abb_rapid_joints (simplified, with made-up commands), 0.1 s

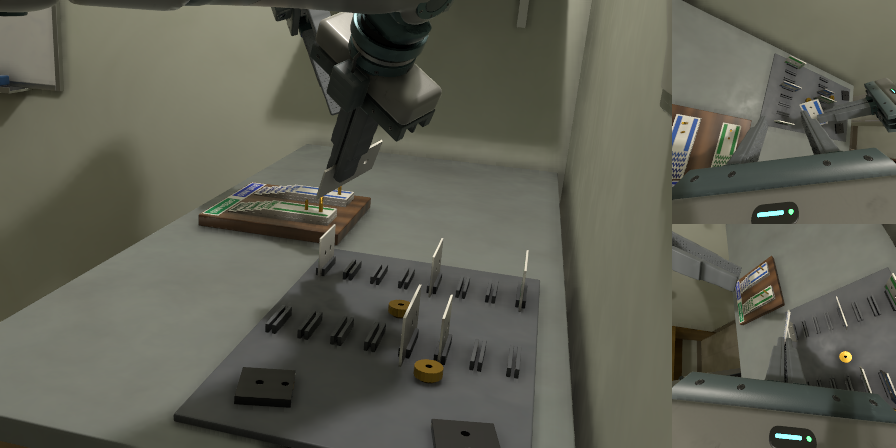R joints 87 71 -88 96 -57 72 -7, 574 -364 155, 4 61 -79, 46 -71 -53, 1. L joints 100 4 -95 90 -92 54 -101, 617 -227 214, 22 -51 -83, -23 -86 46, 63. Torso joints 782. Base. Camera 292 -1109 338, 33 89 -30, 94 -33 6
T_ROB_R: MoveAbsJ [86.9,71.0,-88.2,96.4,-57.0,71.5,-7.3], v10, fine, tool0;
T_ROB_R: g_MoveTo 1.4;
T_ROB_L: MoveAbsJ [100.1,4.3,-95.0,90.0,-92.2,54.0,-100.7], v10, fine, tool0;
T_ROB_L: g_MoveTo 62.6;
Set_torso [782.4];
Set_base [0.0,0.0,0.0];

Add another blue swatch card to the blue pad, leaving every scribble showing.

T_ROB_R: MoveAbsJ [82.2,72.4,-86.3,100.2,-48.1,59.6,-2.1], v300, fine, tool0;
T_ROB_R: g_MoveTo 0.3;
T_ROB_L: MoveAbsJ [99.5,3.3,-94.8,90.2,-95.3,51.5,-96.2], v150, fine, tool0;
Set_base [-0.1,-0.1,0.0];
